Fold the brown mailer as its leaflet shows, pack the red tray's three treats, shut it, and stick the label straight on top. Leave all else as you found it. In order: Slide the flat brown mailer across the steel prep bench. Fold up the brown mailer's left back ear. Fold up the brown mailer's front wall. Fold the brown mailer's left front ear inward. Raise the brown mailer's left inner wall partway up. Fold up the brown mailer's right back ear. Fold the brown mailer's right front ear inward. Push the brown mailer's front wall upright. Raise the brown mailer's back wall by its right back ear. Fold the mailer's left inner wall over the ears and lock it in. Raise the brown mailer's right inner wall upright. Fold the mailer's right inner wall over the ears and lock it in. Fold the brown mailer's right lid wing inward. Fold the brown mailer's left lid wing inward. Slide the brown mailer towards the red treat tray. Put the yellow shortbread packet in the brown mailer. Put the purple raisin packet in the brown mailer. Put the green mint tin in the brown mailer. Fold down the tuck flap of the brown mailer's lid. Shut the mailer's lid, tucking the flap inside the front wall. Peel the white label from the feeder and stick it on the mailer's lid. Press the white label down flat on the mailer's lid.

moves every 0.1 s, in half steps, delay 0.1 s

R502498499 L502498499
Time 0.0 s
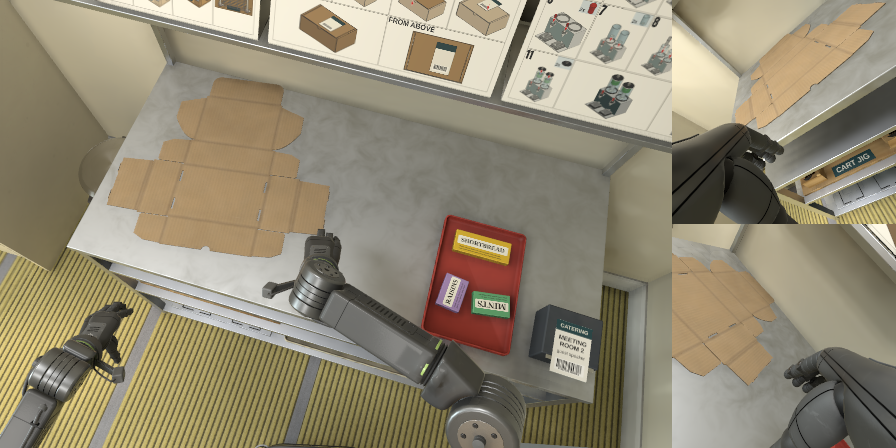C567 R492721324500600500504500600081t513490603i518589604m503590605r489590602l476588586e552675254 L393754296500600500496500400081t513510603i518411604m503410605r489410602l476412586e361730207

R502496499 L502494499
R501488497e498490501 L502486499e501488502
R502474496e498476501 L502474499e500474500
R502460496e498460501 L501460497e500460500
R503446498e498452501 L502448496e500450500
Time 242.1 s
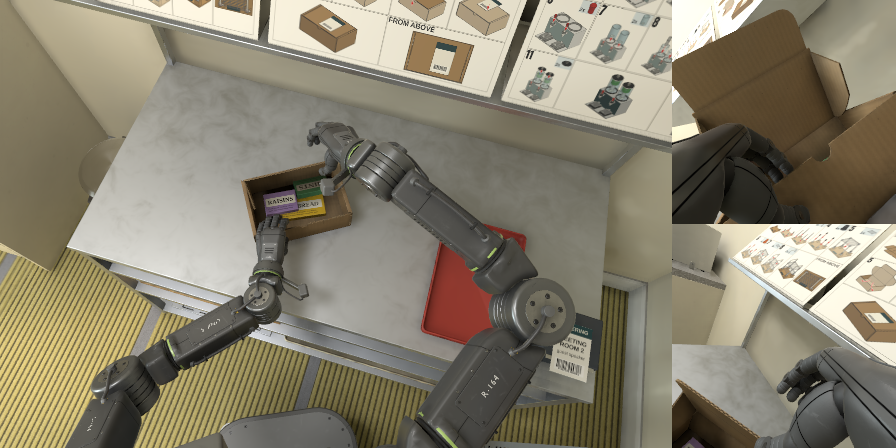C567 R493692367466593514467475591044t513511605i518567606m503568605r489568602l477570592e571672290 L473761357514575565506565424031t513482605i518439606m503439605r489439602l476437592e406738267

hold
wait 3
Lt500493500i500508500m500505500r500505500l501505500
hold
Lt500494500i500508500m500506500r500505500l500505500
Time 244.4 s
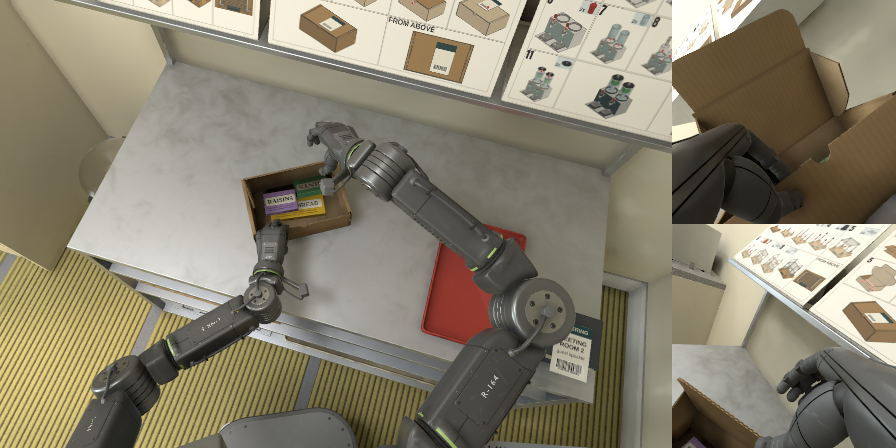C567 R493692367466593514467475591044t513511605i518567606m503568605r489568602l477570592e571672290 L473761357514575564506564423000t514470604i517455606m503459603r489461602l477460592e406738268

L507500468503504501500
L513500448503506501500
L516498435503508501500
L518498430t501477490i499517493l500501499e485516474
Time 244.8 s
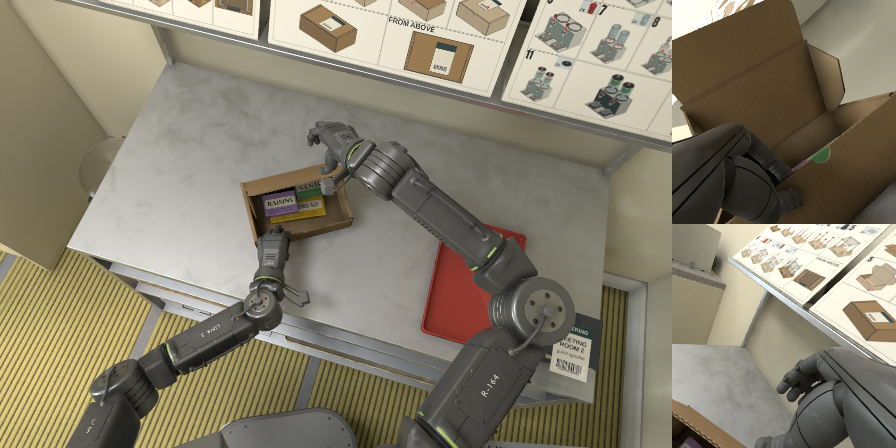C567 R493693367466593513467475591044t513511605i518567606m503568605r489568602l477570592e571673290 L475761352515575564505564424000t513469604i517457605m503459603r489461602l477460592e405740266

L519498429502508499500
L519500432500508500500
L519500432500508500500
L517498443
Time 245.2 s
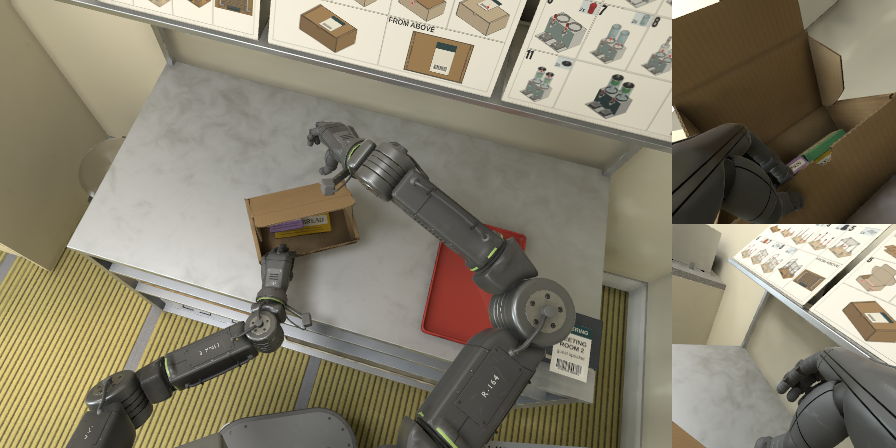C567 R493692367466593514467475591044t513511605i518567606m503568605r489568602l477570592e571672290 L478761341518575563502564423000t513471604i518458606m503460602r489461602l477461591e402742261

L508498463503504501500
hold
Lt501475488i498515493
hold
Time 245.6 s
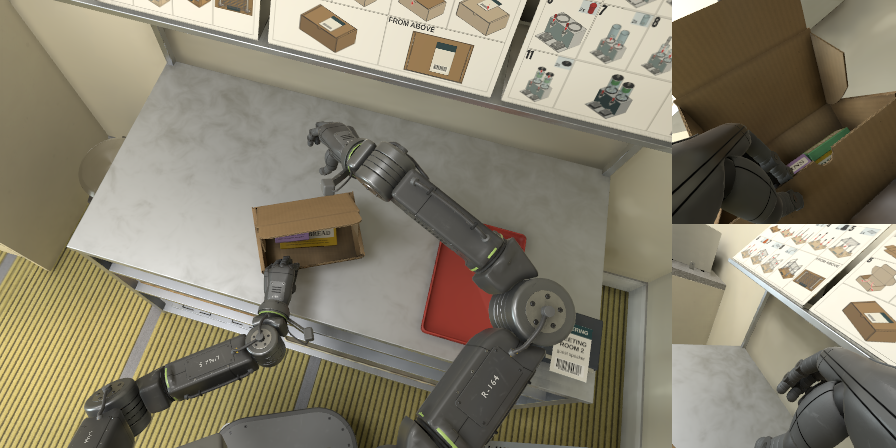C567 R493692367466593514467475591044t513511605i518567606m503568605r489568602l477570592e571672290 L480761335519575563500565424000t513471604i518458606m503460602r489461602l477461591e401744258

hold
L499496498492500498500t501478490i498514494m501501500
L499496498481500496500t500479491i498514494e499490516
L500496500472500495500t500480492
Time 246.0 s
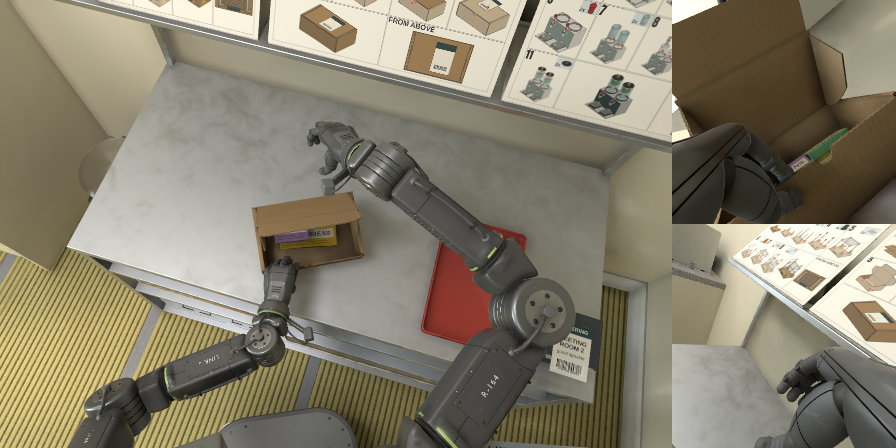C567 R493692367466593514467475591044t513511605i518567606m503568605r489568602l477570592e571672290 L480761335520576561500563422000t513470604i519457606m504459603r489461602l477461591e401744258

L498496501469500494500i497513494
L498496501469502494500t500481492
L498496501469502494500
L498496501469502494500
